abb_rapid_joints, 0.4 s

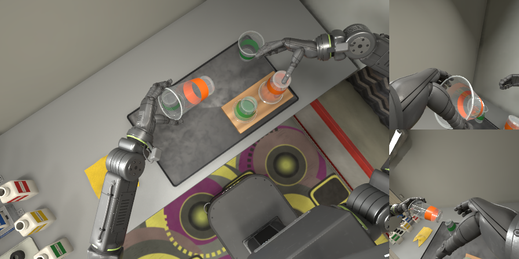R joints 125 75 -113 105 144 -41 31, 507 -214 343, -12 90 -41, 99 10 -6, 81, tips 12 -10 104, 18 88 104, 3 88 106, -11 88 102, -23 85 87. L joints 97 49 -86 97 126 -22 23, 580 45 341, -5 -86 -51, -90 26 -36, 81, tips 13 16 100, 18 -90 103, 3 -81 105, -10 -81 102, -23 -81 89. Torso joints 681. Base. Camera 388 95 1025, 14 -7 -99, -57 -82 -2
T_ROB_R: MoveAbsJ [124.5,75.3,-112.8,104.8,144.2,-40.8,30.9], vmax, fine, tool0;
T_ROB_R: g_MoveTo 80.6;
T_ROB_R: Set_thumb [12.4,-9.5,103.6];
T_ROB_R: Set_index [17.8,88.0,104.5];
T_ROB_R: Set_middle [3.2,88.5,105.6];
T_ROB_R: Set_ring [-10.9,88.4,102.3];
T_ROB_R: Set_little [-23.0,85.0,87.3];
T_ROB_L: MoveAbsJ [97.0,49.1,-86.4,96.9,125.6,-22.0,22.6], vmax, fine, tool0;
T_ROB_L: g_MoveTo 80.6;
T_ROB_L: Set_thumb [12.6,16.2,99.7];
T_ROB_L: Set_index [18.1,-90.1,103.4];
T_ROB_L: Set_middle [3.2,-81.4,105.4];
T_ROB_L: Set_ring [-10.1,-80.8,102.2];
T_ROB_L: Set_little [-23.2,-81.4,89.2];
Set_torso [681.5];
Set_base [0.0,0.0,0.0];

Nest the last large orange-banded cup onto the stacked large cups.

T_ROB_R: MoveAbsJ [125.0,76.4,-113.8,110.6,145.9,-28.4,47.2], vmax, fine, tool0;
T_ROB_R: Set_thumb [12.6,-9.8,103.2];
T_ROB_R: Set_index [17.8,88.2,104.4];
T_ROB_R: Set_middle [3.3,88.0,105.6];
T_ROB_R: Set_little [-23.5,86.9,86.1];
T_ROB_L: MoveAbsJ [85.9,48.6,-78.0,106.3,130.0,-4.8,23.7], vmax, fine, tool0;
T_ROB_L: Set_thumb [12.5,15.1,100.3];
T_ROB_L: Set_index [18.0,-88.6,103.9];
T_ROB_L: Set_middle [3.3,-80.5,105.5];
T_ROB_L: Set_ring [-10.1,-80.6,102.3];
T_ROB_L: Set_little [-23.3,-82.1,88.8];
Set_base [0.1,0.0,0.0];
